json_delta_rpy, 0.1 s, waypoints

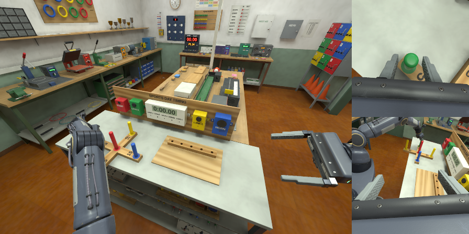R 345 -226 430, 14 92 -36, 95 -3 30, 110. L 619 679 113, 56 26 -79, 43 -90 0, 48. Base. Camera 60 18 733, 80 15 -59, 18 -98 0

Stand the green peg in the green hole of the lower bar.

{"right": {"position": {"x": -0.7, "y": -0.6, "z": 0.1}, "rotation": {"roll": 0.1, "pitch": -0.1, "yaw": 0.0}}, "left": {"position": {"x": -41.8, "y": -19.5, "z": 49.4}}, "base": {"forward": -0.2, "left": 0.0, "turn_left": 0.0}}
